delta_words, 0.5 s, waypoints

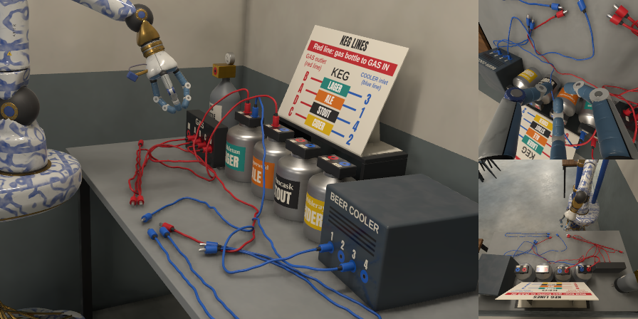R -139 426 1611, 45 87 -22, -6 27 96, 22, tips 0 -19 147, 16 10 146, -16 10 147. Base. Camera 1478, 2 33 94, 100 -6 0

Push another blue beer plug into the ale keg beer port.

R left 39 down 92 near 55 tipnear 17 ccw 35 tipleft 33t500500500m500500500 B500500500
